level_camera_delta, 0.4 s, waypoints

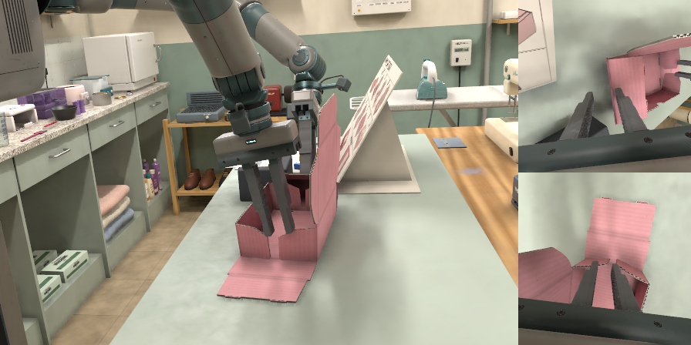R 8 339 815, 18 98 -6, -94 19 27, 24. L 81 337 1089, -8 83 -55, -24 -55 -80, 40. Base. Camera 406, -2 29 96, 100 7 0

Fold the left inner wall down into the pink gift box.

R500511500501500501502 L490498461491498500499 B500500500
